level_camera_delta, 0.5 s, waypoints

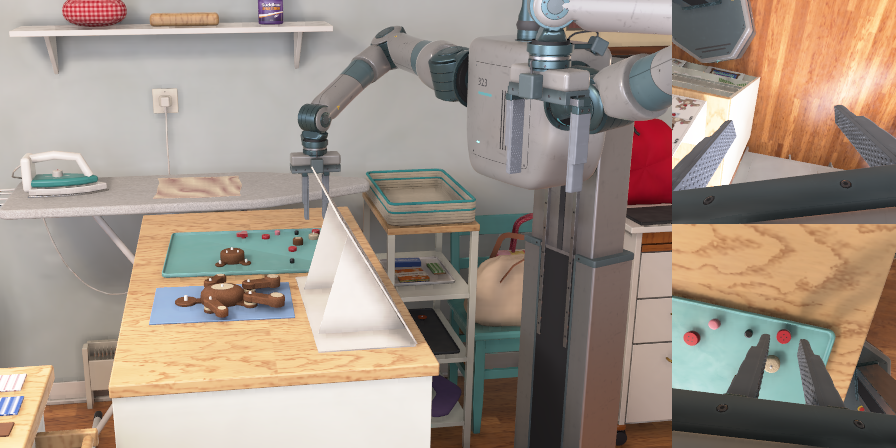R -58 679 2362, 0 100 0, 99 0 16, 37. L 320 338 1391, 0 100 0, 48 0 -87, 128. Base. Camera 736, 0 29 96, 100 1 0

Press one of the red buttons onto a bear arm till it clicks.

R500513500500501500496 L500500500 B500500500
